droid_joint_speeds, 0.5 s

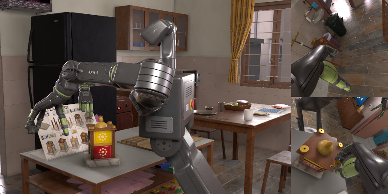R joints 92 36 -92 44 127 -106 -109, 532 -282 243, -1 1 -100, -55 84 1, 16, tips 15 30 125, 24 62 126, 6 61 126, -10 42 56, -22 41 51. L joints 57 119 -45 134 97 -56 26, 315 400 325, 0 0 -100, -100 0 0, 96, tips 15 12 123, 21 -106 124, 4 -106 125, -13 -107 122, -28 -104 102. Torso joints 444. Base. Camera -313 1326 574, 31 -94 -12, -95 -31 1

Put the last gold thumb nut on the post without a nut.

[-0.01, -0.02, 0.00, -0.02, 0.00, 0.00, -0.01, 0.99, 0.000, 0.000, 0.000, 0.000, 0.000, 0.000, 0.000, 0.000, 0.000, 0.000, 0.000, 0.000, 0.000, 0.000, 0.000, 0.00, 0.00, 0.00, -0.01, 0.00, 0.00, 0.00, 0.00, 0.000, 0.000, 0.000, 0.000, 0.000, 0.000, 0.000, 0.000, 0.000, 0.000, 0.000, 0.000, 0.000, 0.000, 0.000, 0.000, 0.000, 0.000, 0.000]
